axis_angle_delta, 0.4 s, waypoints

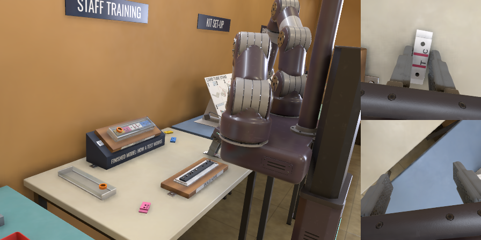R 304 -367 154, 36 11 -93, 84 -47 27, 94. L 315 -163 18, 33 2 -95, 3 -100 -1, 27. Base. Camera -216 936 500, 52 -81 -28, -82 -56 8

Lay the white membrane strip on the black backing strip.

right position: 0.0 0.0 0.0
left position: 0.0 0.0 1.4; rotation: -0.47 -0.36 -0.81 0.1; gripper: 1.7
base: 0.0 0.0 0.0
